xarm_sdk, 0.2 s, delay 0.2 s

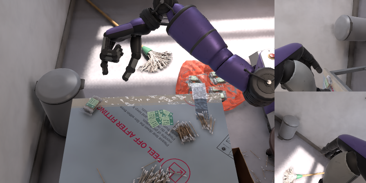R 759 -380 845, 0 0 -100, 100 0 0, 168, tips 26 -19 216, 37 182 218, 7 183 219, -22 184 213, -49 181 180. L 1127 344 693, 28 65 -70, -91 41 1, 41, tips 26 -35 218, 27 -128 220, 11 -76 130, -17 -70 116, -37 -69 104. Camera 966 1268 1665, 6 -64 -77, -100 0 -7
right.set_servo_cartesian([759.4, -379.6, 845.2, 180.0, 0.1, 90.0])
right.set_gripper_position(850)
right.move_thumb(26.3, -18.6, 216.2)
right.move_index(36.8, 182.4, 218.3)
right.move_middle(7.0, 183.2, 219.3)
right.move_ring(-21.9, 183.9, 212.8)
right.move_little(-49.1, 180.8, 180.0)
left.set_servo_cartesian([1126.9, 344.1, 693.1, 178.9, 45.3, -115.0])
left.set_gripper_position(206)
left.move_thumb(26.4, -35.4, 217.8)
left.move_index(26.9, -128.3, 219.8)
left.move_middle(10.8, -76.2, 129.7)
left.move_ring(-17.1, -70.4, 116.1)
left.move_little(-37.1, -68.6, 104.4)

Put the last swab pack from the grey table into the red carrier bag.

right.set_servo_cartesian([759.5, -379.5, 845.5, 180.0, 0.0, 90.0])
right.move_thumb(26.1, -18.5, 216.2)
right.move_index(36.9, 182.3, 218.3)
right.move_middle(6.9, 183.1, 219.3)
right.move_ring(-22.0, 183.8, 212.8)
right.move_little(-49.1, 180.7, 180.1)
left.set_servo_cartesian([1196.6, 407.4, 707.3, 181.0, 47.3, -117.8])
left.move_thumb(26.5, -35.2, 217.8)
left.move_index(26.7, -128.3, 219.8)
left.move_middle(10.4, -76.0, 129.5)
left.move_ring(-17.2, -69.9, 116.0)
left.move_little(-36.6, -68.6, 104.5)
